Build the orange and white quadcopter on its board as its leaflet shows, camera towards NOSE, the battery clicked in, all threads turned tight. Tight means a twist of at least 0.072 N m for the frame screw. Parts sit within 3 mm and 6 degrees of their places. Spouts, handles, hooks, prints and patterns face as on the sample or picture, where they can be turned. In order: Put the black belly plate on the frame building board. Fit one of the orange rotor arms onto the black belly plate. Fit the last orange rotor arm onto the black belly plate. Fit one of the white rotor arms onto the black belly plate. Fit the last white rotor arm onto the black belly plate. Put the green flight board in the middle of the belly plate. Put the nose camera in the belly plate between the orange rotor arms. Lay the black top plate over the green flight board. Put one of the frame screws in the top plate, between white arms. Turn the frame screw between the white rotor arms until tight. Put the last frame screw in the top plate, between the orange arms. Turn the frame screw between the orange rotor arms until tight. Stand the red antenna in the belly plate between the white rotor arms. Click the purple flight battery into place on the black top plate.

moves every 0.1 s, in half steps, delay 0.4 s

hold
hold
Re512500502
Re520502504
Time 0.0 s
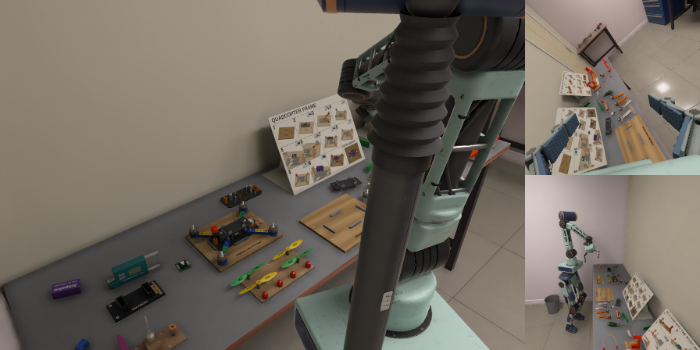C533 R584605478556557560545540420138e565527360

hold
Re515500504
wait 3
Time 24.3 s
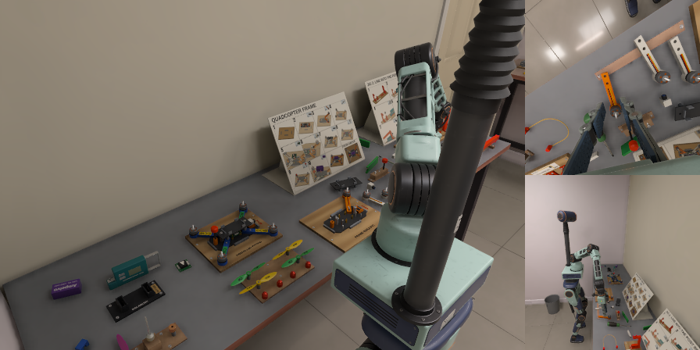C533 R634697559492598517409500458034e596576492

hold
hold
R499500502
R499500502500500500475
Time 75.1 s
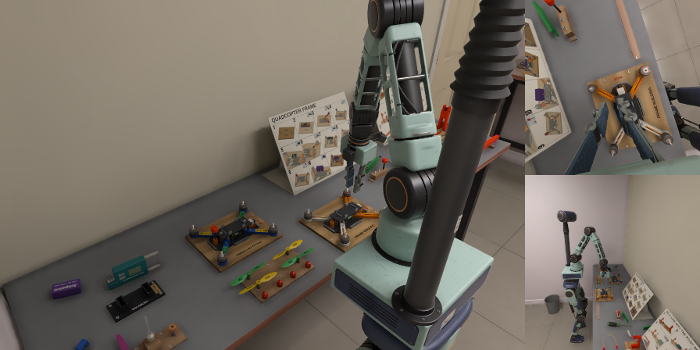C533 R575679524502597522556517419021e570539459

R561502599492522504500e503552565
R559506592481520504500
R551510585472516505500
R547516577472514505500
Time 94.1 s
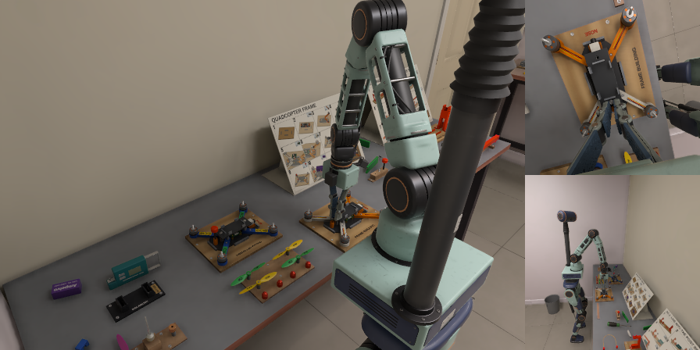C533 R555695499499600500545500411008e558545465

R500500500500482500500
R496500505500568500500
R495500506500604500500e464502493
R495500506500594500505e465504494
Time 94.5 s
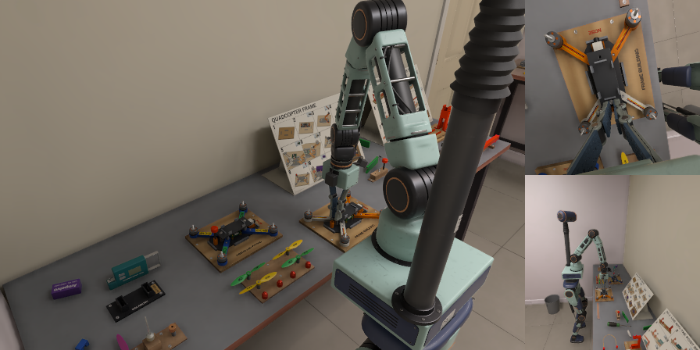C533 R556695498500600500580500440008e563544466

R499500502500518500500e493500499
R501500496500434500500
R505500494502396501500
R504500495502404501494
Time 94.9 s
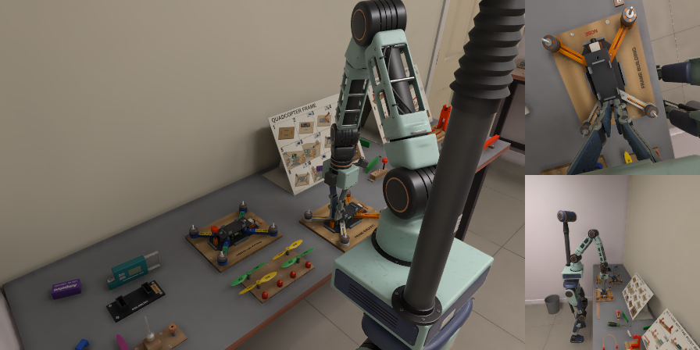C533 R555695499500600500545500411007e557545465

R501500498500482500500
R497500503499566502500e474502496
R495500506499604502500
R495500506500596500505
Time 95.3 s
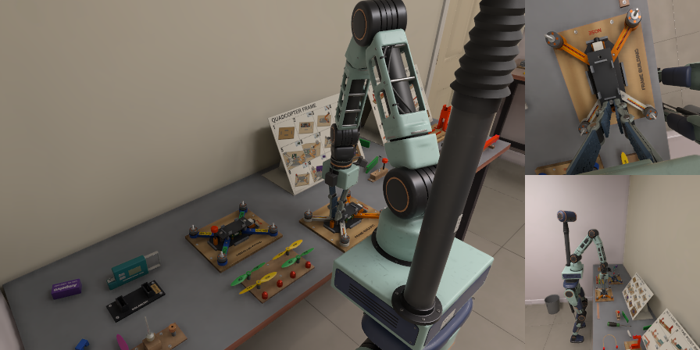C533 R556695498499600501580501439013e564544466

R499500502500516500500
R501500496500434500500
R505500494500396500500
R507500495500406500494
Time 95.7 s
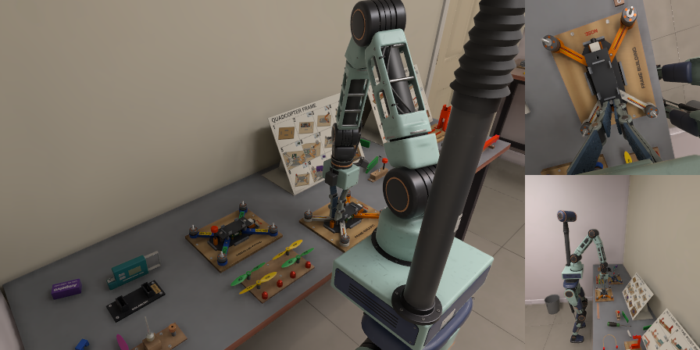C533 R555695499499600500545500411007e557544465

R501500498500482500500
R496500502500564500500
R493500505500594500500
R495500506500586500500
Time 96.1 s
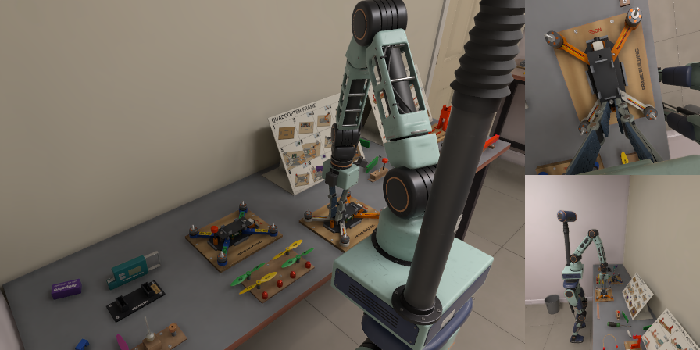C533 R556695498499600500579501439013e563544466

R497500503500552500497
R499500502
hold
hold
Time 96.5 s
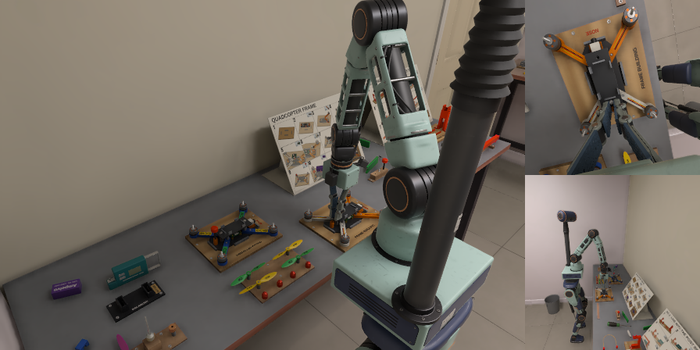C533 R555695498499600500549500413008e559544465

R500500497500462500505
R502500494500424500500e516498500
R504500495500404500500
R505502494500410500494
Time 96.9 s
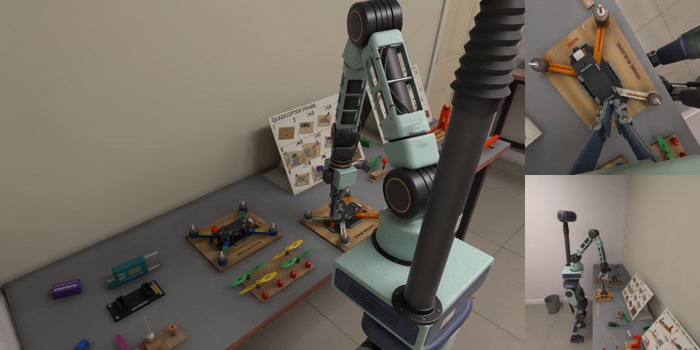C533 R555695499499600500535500406007e558544465

R503500500500484500500
R497500503500566500500
R492500506500602500500
R495498506500594500505
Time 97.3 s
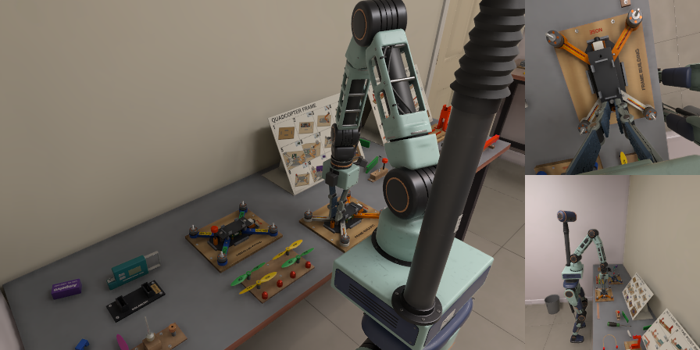C533 R555695498499600500580500439012e563544465

R499498502500518500500
R504500495500434500500
R505500494500396500500e529496506
R505500494500404500493e526496504
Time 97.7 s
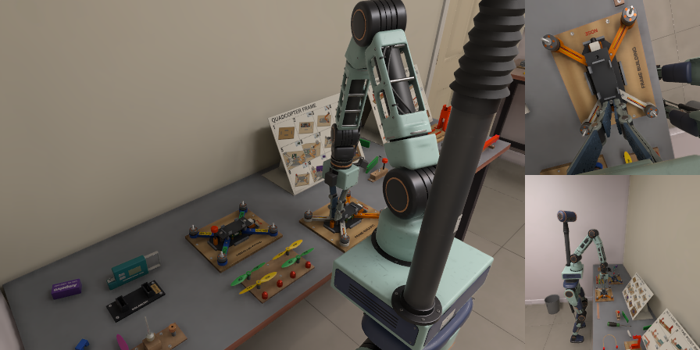C533 R555695499499600500545500411008e558544465

R500500500500484500500e503500500
R497500503500566500500
R495500506500604500500
R495500506500594500505
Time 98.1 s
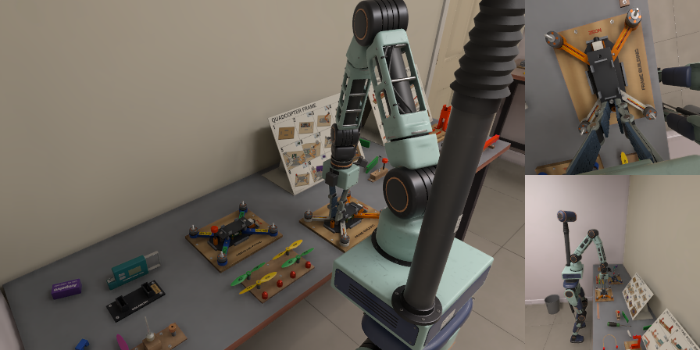C533 R556695498500600500580500439013e563544466

R499500502500518500500
R504500495500432500500
R506502492500396500500e530496505
R504500495500406500494e526496504
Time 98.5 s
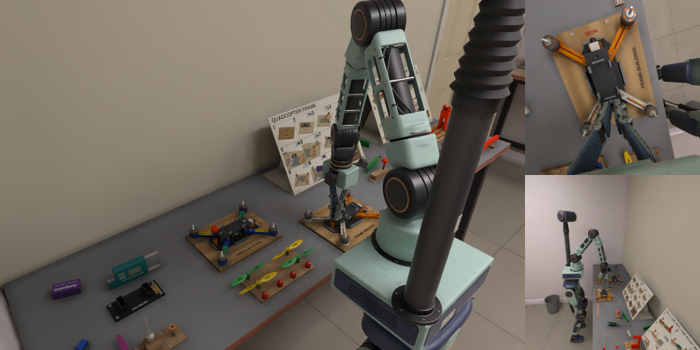C533 R555695499499600500545500411007e558544465

R500500500500482500500
R497500503500564500500
R495500506500604500500
R495500506500596500505e465504494
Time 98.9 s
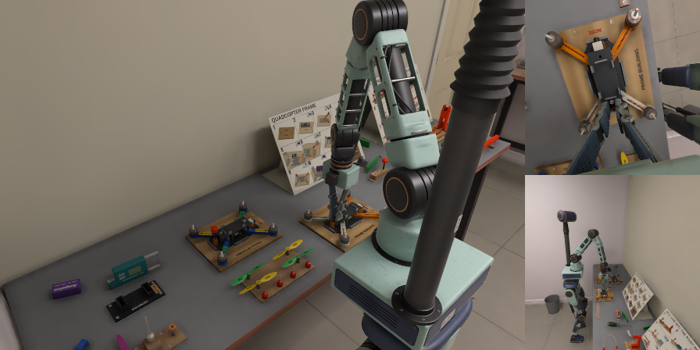C533 R556695498500600500579500439013e563544465

R499500502500518500500e488500498
R504500495500434500500
R505500494500396500500
R504500495502406501494
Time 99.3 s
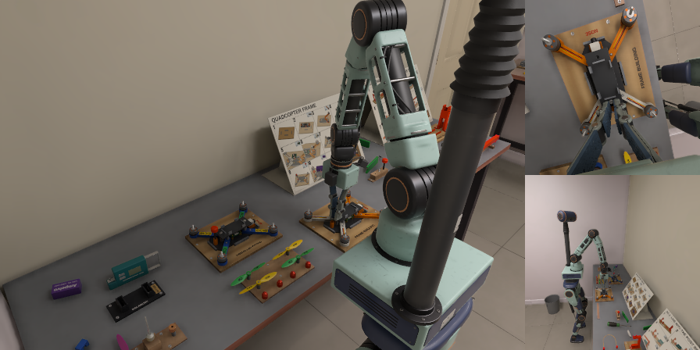C533 R555695499499600500545500411008e558544465

R500500500500482500500
R497500503500566500500e475502495
R495500506500604500500
R495500506500596500505
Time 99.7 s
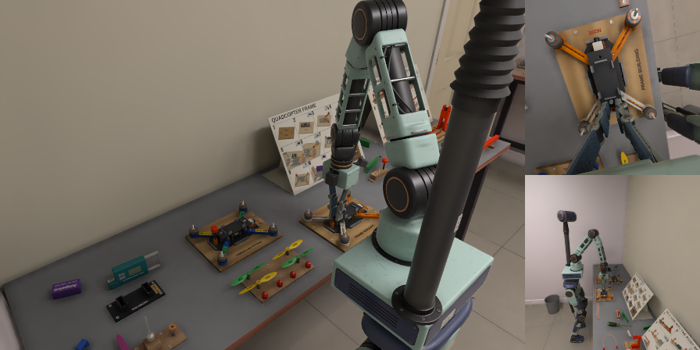C533 R556695498500600500580500439013e563544466

R499500502500516500500
R504500495500434500500
R508500494500396500500
R507500495500406500494e526496504
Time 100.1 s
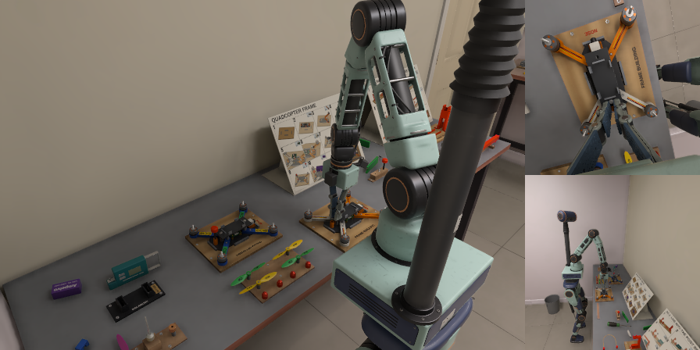C533 R555695498499600500546500411008e558544465

R500500500500482500500e498500499
R495500503500566500500
R493500505500604500500
R495500506500596500505
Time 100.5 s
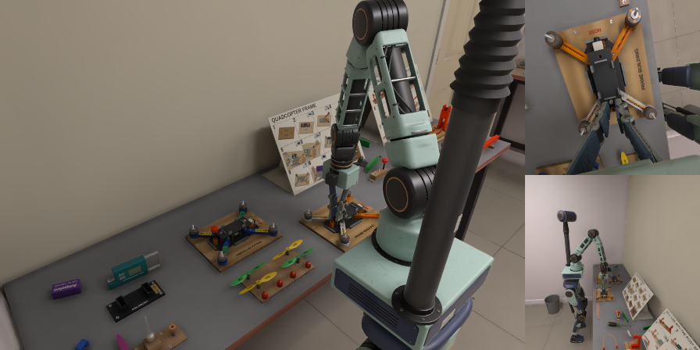C533 R556695498500600500580500439013e563544466

R499500502500516500500
R502500494500434500500
R505500494500396500500
R505500497500404500494e526496504
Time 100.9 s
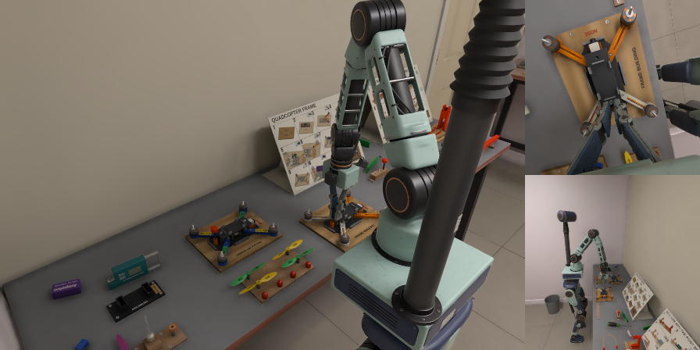C533 R555695499499600500545500411008e558544465

R500500500500482500500
R496500502500568500500
R495500506500604500500
R495500506500594500505
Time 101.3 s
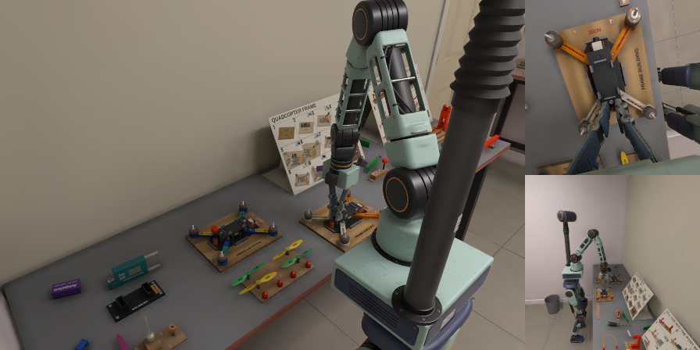C533 R556695498500600500580500440013e563544466

R499500502500516500500
R501500496500434500500e516496503
R505500494502396501500
R507500495502406501494
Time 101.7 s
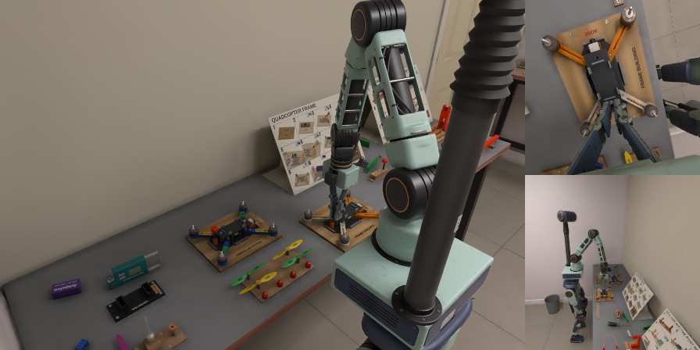C533 R555695499499600499545500411008e558545465

R503500500500482500500
R495500503500568500500
R492500506500604500500e460504492
R495500506500594500505
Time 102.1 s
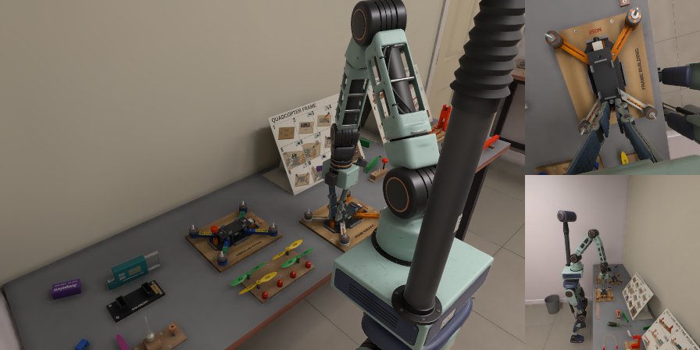C533 R556695498499600500580501440013e564544466

R499500502500518500500
R501500496500434500500
R505500494500398500500
R505500494500406500494
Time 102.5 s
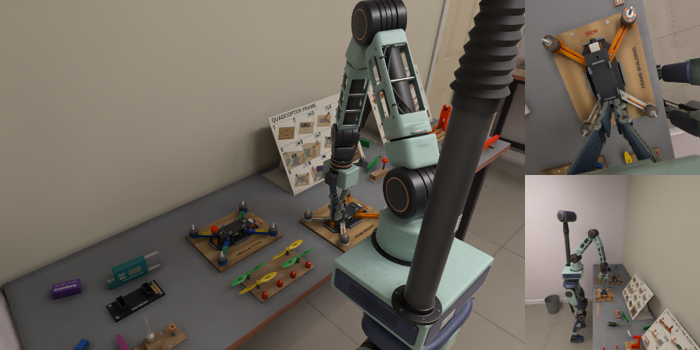C533 R555695499499600500546500411008e557544464

R501500498500482500500
R496500505500566500500
R495500506500604500500e461504493
R495498506500596500505
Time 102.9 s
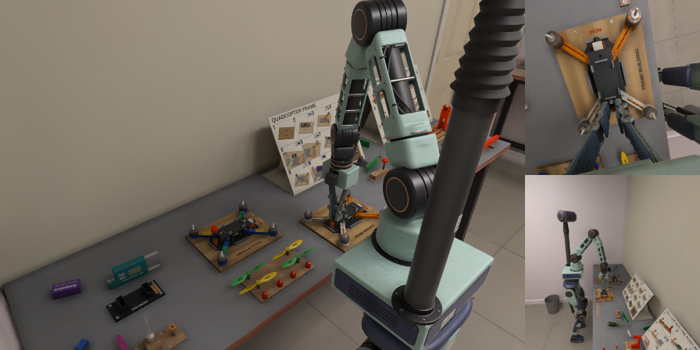C533 R556695498500600500580500439013e563544466

R499498502500516500500
R504500495500432500500
R508500494500396500500
R505500494500406500494
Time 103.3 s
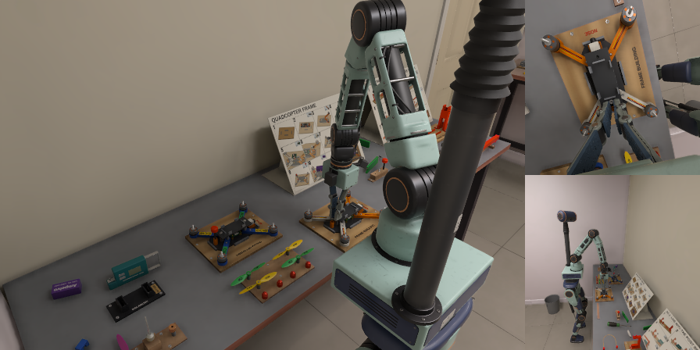C533 R555695498499600500545500411008e557544464

R500500500500482500500
R496500505500566500500
R493500505500594500500e465504494
R496500505500586500500e467504493
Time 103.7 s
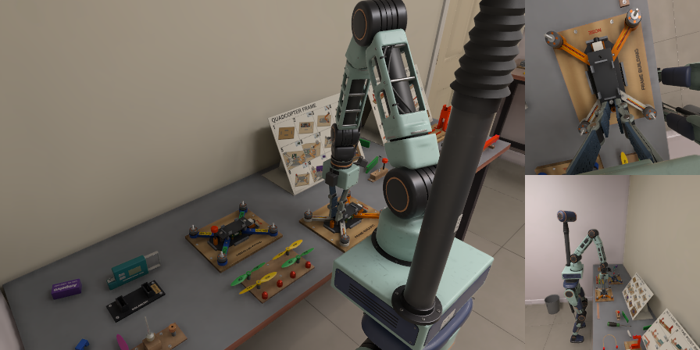C533 R556695498500600500580500440013e563544466

R497500503500550500500
R499500502500516500500
hold
hold
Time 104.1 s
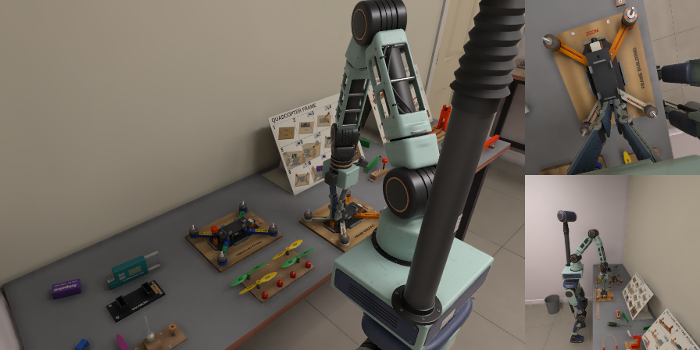C533 R555695498499600500549500413008e558544465

R501500498500462500505
R504500495500424500500
R505500494500404500500
R505500494502410501494
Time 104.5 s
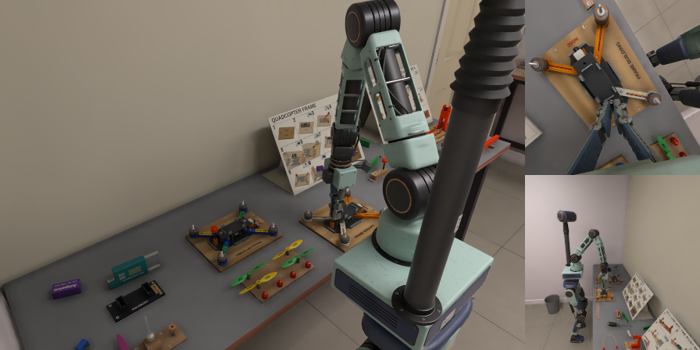C533 R555695499499600500535500406008e557545464

R500500500502486501500
R496500505500568500500
R493500505498602499500e458504494
R495500506500594500505e461504493
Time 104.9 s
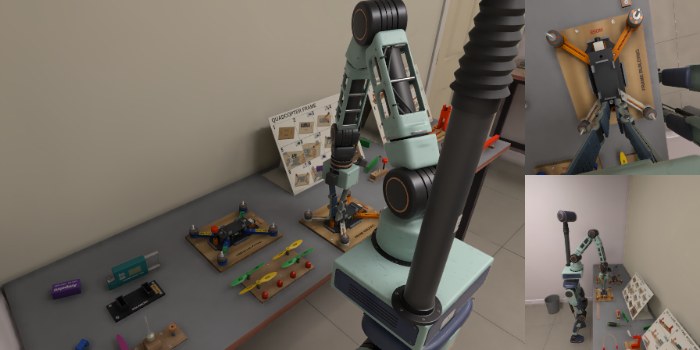C533 R556695498500600500580500440013e564544466

R499500502500518500500
R502500494500434500500
R506500492500396500500
R507500495500406500494
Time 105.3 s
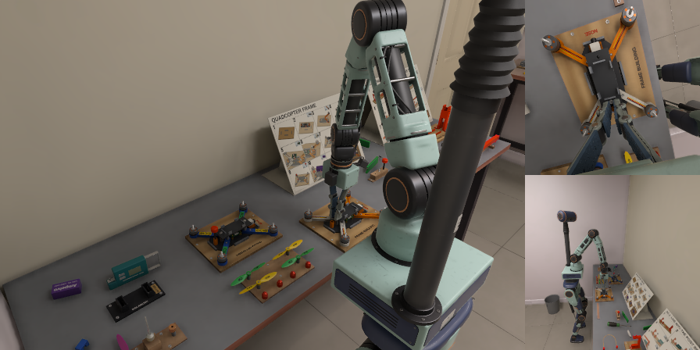C533 R555695499499600500545500411008e557544464

R500500500500482500500
R496500505500566500500
R495500506500604500500e461504493
R495500506500596500505
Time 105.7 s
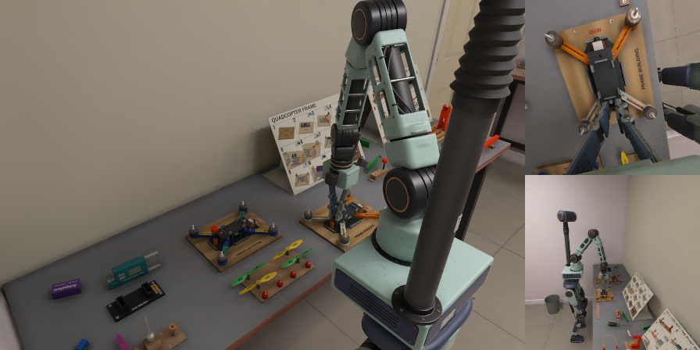C533 R556695498500600500579500439013e563544466

R499500502500518500500
R503500497500434500500
R507500495500396500500
R505500494500406500494
